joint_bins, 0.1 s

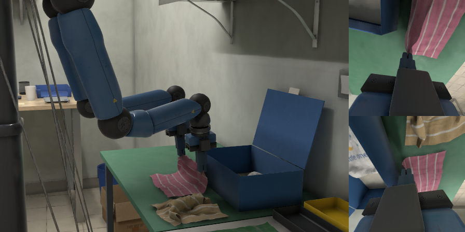R joints -20 13 87 2 -94 111, 510 -49 893, 9 8 -99, -100 1 -9, 2. L joints -5 9 92 4 -96 -84, 511 163 893, 9 -7 -99, -100 0 -9, 2. Torso joints 777. Base. Camera -41 -1387 1334, 31 93 -18, 95 -32 0

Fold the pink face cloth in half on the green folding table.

128 128 128 128 128 128 0 128 128 128 128 128 128 0 128 128 128 128
